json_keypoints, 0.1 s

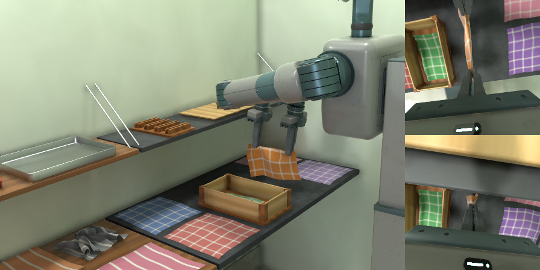R 593 -215 193, 16 1 -99, -2 -100 -1, 2. L 422 -207 193, 14 0 -99, -2 -100 -1, 7. Base. Camera -551 1476 816, 63 -73 -27, -77 -64 -4
{"right": {"points": [574.4, -216.2, 311.6, 593.4, -204.2, 193.2, 593.0, -226.5, 193.0]}, "left": {"points": [404.7, -207.2, 312.3, 421.4, -220.2, 193.4, 421.9, -193.5, 193.6]}, "base": [0.0, 0.0, 0.000]}

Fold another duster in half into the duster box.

{"right": {"points": [574.6, -185.3, 331.2, 591.1, -172.0, 212.5, 590.9, -196.1, 212.2]}, "left": {"points": [404.0, -178.1, 331.9, 419.2, -190.1, 212.8, 419.5, -165.1, 212.9]}, "base": [0.0, -0.1, 0.000]}
